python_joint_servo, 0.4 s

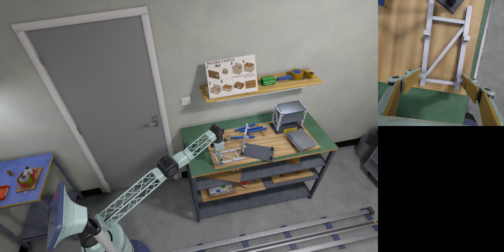R joints 6 -82 4 -1 -99 25, -1085 115 31, -4 2 -100, 52 86 0, 126. Torso joints 22. Base. Camera -72 997 1678, -46 -57 -68, -73 68 -8
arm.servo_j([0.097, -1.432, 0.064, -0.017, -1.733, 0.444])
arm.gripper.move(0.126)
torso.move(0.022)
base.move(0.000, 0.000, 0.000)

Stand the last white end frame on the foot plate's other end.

arm.servo_j([0.094, -1.432, 0.149, -0.040, -1.775, 0.441])
arm.gripper.move(0.121)
